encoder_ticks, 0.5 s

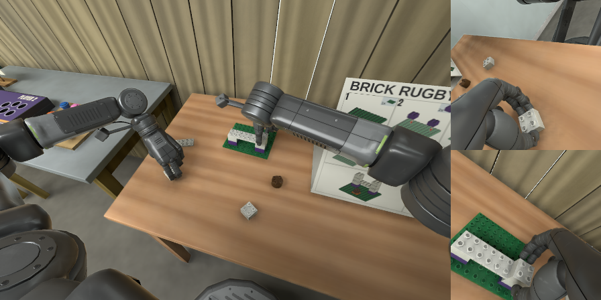R joints 94 -8 -89 71 49 -80 79, 557 163 69, 0 2 -100, 100 7 0, 40, tips 15 19 124, 23 74 126, 6 74 125, -10 40 65, -22 39 59. L joints 64 84 -66 103 122 -82 -96, 345 381 20, 0 0 -100, 31 95 0, 27, tips 15 -26 124, 24 -68 126, 6 -68 125, -10 -41 65, -22 -39 59. Torso joints 184. Base. Camera 147 43 502, 55 35 -76, 46 -88 -7
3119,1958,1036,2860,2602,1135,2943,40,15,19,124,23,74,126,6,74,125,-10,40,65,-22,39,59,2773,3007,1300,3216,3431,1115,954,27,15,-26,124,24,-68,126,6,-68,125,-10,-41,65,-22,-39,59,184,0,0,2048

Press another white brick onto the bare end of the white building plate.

3169,1981,1068,2887,2655,1126,2882,79,15,-3,124,23,97,126,7,97,125,-10,40,65,-22,39,59,2773,3007,1300,3217,3431,1115,954,11,18,-54,114,22,-52,120,6,-54,120,-9,-40,60,-21,-40,55,184,0,0,2048
